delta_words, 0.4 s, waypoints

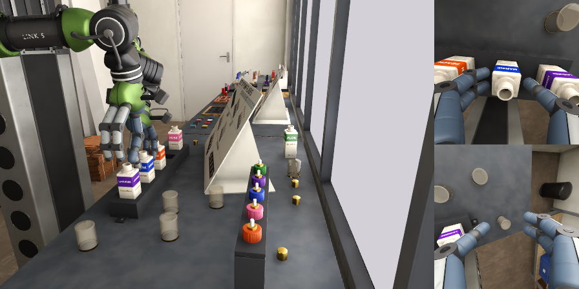R -187 196 540, -7 90 -42, -17 -43 -89, 52, tips 0 -35 145, 12 34 146, -12 34 146. L -201 280 730, 1 100 1, -18 1 -98, 51, tips 0 35 145, 12 -34 146, -12 -34 147. Base. Camera 377, -1 32 95, 100 2 0

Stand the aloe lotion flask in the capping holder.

R right 0 open 1t500500500i500500500m500500500 L right 102 up 139 away 9 tipnear 2 ccw 2 tipright 1 open 7t500503500i500497500m500497500 B500500500
